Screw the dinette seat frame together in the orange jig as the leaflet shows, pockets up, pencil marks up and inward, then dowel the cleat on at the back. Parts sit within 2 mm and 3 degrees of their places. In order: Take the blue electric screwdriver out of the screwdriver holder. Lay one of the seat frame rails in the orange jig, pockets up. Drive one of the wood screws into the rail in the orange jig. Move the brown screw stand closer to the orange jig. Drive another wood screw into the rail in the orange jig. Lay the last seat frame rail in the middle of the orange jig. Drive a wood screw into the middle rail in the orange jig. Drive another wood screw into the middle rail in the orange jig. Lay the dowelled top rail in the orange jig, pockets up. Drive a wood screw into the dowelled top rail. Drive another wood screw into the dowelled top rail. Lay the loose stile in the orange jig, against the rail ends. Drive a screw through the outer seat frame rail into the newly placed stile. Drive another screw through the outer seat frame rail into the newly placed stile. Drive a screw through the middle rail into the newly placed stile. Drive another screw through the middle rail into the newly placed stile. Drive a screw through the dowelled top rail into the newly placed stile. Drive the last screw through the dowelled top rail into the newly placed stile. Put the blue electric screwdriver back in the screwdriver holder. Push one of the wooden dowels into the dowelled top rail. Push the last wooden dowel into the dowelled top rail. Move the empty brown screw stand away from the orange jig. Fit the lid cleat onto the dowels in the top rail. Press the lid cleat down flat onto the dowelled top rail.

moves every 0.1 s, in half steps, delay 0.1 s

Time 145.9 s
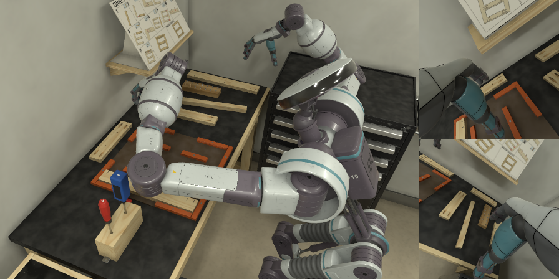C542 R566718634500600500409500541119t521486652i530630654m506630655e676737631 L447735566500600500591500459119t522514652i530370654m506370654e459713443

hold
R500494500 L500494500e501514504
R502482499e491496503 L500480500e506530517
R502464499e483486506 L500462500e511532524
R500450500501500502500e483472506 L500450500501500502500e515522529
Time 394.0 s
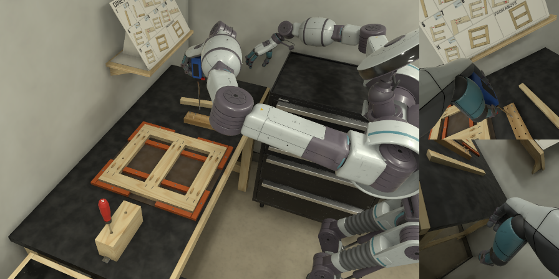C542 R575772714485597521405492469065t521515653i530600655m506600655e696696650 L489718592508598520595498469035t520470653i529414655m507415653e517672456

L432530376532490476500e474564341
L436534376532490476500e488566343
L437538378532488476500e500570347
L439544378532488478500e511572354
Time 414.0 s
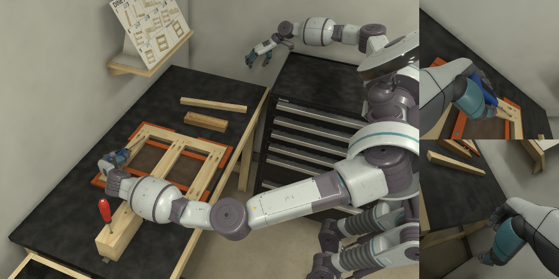C542 R575772713485597521405492469065t521515653i530600655m506600655e696696650 L416774527532525592589459480035t520470653i529414655m507415653e524736420

hold
L517510536
hold
L517508536
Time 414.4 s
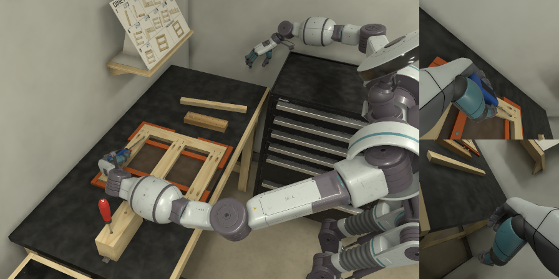C542 R575772713485596521405492469065t521515653i530600655m506600655e696696650 L416774527532525592589459480035t520470653i529414655m507415653e524737420

L517508536
L519510536
hold
hold
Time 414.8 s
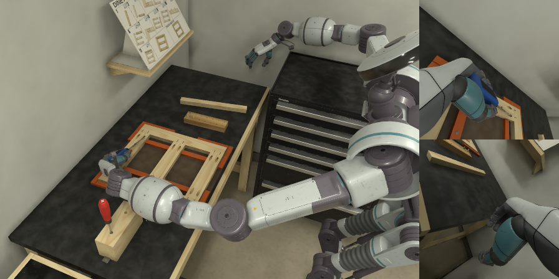C542 R575772713485596521405492469065t521515653i530600655m506600655e696696650 L416775528531525592589459481035t520470653i529414655m507415653e524737420

L517508536
L518508538
hold
L520508537
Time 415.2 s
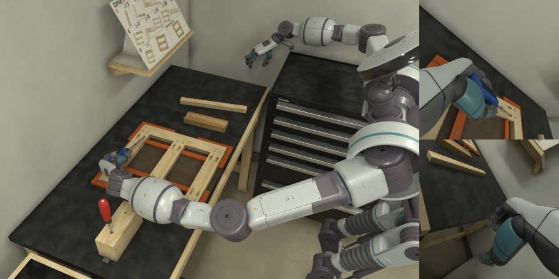C542 R575772713485596521405492469065t521515653i530600655m506600655e696696650 L416775528531525592589459481035t521470653i529414655m507415653e524737420

L518510538
L519510540
hold
L519508542
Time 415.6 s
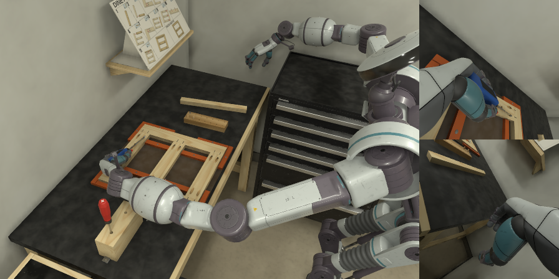C542 R575772713485596521405492469065t521515653i530600655m506600655e696696650 L417775528531525592589459481035t521470653i529414655m507415653e524737420

L519508542
L519508542
L520510544
hold
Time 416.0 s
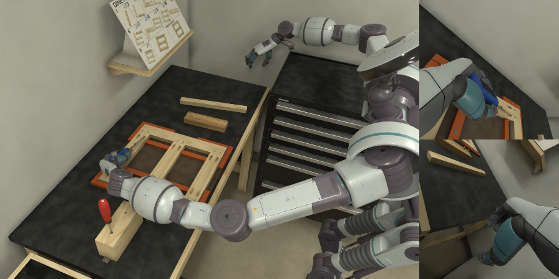C542 R575772713485596521405492469065t521515653i530600655m506600655e696696650 L417775529531525592589459481035t521470653i529414655m507415653e524737420

L522510543
L523510545
hold
hold
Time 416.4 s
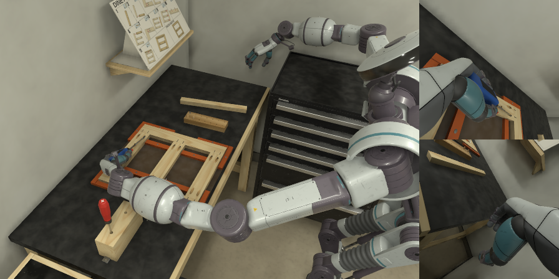C542 R575772713485596521405492469065t521515653i530600655m506600655e696696650 L417775529531524592589459481035t522470653i529414655m507415653e524738420

hold
hold
hold
L519508542499504503500
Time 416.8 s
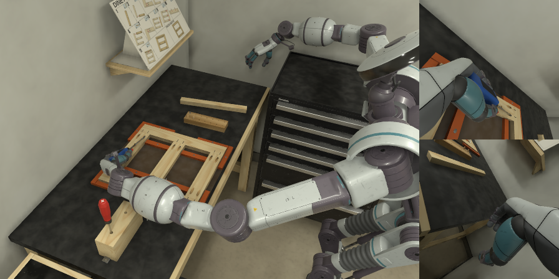C542 R575772713485596521405492469065t521515653i530600655m506600655e696696650 L417775529531524592589459481035t525470653i528413655m506417652e524738420

hold
hold
hold
L510502522
L502496499
